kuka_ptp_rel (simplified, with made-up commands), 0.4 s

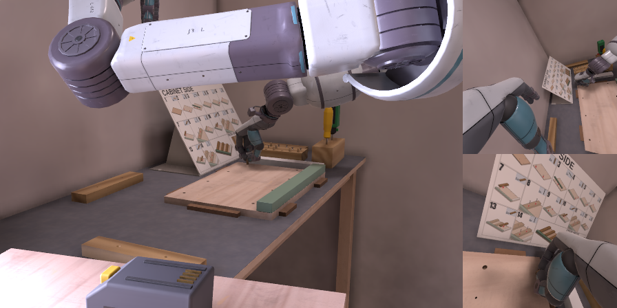R joints 103 36 -101 87 47 -55 70, 862 -127 877, 1 0 -100, 100 -2 1, 0, tips 24 46 133, 28 67 134, 9 56 79. L joints 96 47 -33 99 75 -99 11, 731 279 1313, 0 0 -100, -87 49 0, 119, tips 21 14 152, 30 -130 154, 6 -130 154. Torso joints 485. Base. Camera -450 855 1259, 80 -56 -21, -57 -82 0

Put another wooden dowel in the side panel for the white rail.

R: PTP_REL {A1 0.57, A2 0.49, A3 0.40, A4 1.09, A5 0.28, A6 -0.87, A7 -0.08}
R: SET_thumb({thumb_x -3.3, thumb_y -22.4, thumb_z 11.8})
R: SET_index({index_x -3.8, index_y 18.2, index_z 11.8})
L: PTP_REL {A1 -0.01, A2 0.18, A3 0.15, A4 0.41, A5 0.14, A6 -0.10, A7 0.22}
